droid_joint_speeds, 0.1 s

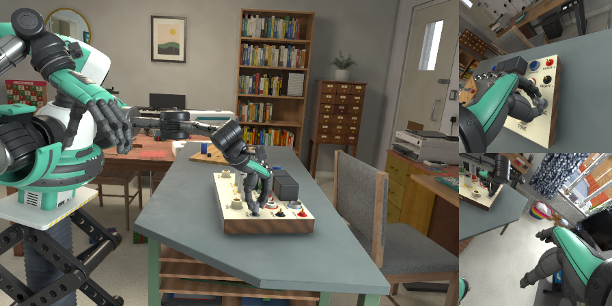R joints 137 91 -72 128 -79 104 -142, 344 -329 285, 1 0 -100, 100 0 1, 96, tips 15 -12 123, 21 106 124, 4 106 125, -13 107 122, -28 104 102. L joints 103 -9 -85 47 53 -103 100, 633 -41 82, 0 -1 -100, -65 -76 1, 17, tips 15 -30 124, 24 -61 125, 7 -62 125, -10 -40 66, -21 -39 59. Torso joints 198. Base. Camera 674 -904 433, -13 96 -24, 99 15 5

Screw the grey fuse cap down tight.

[-0.01, 0.01, -0.01, -0.01, -0.01, -0.01, -0.01, 0.00, 0.000, 0.000, 0.000, 0.000, 0.000, 0.000, 0.000, 0.000, 0.000, 0.000, 0.000, 0.000, 0.000, 0.000, 0.000, 0.00, -0.02, 0.00, -0.04, 0.00, 0.01, -0.01, 0.99, 0.001, -0.070, -0.024, 0.000, 0.032, -0.012, -0.008, 0.031, -0.014, 0.000, 0.000, 0.000, 0.009, 0.000, -0.012, 0.000, 0.000, 0.000, 0.00]
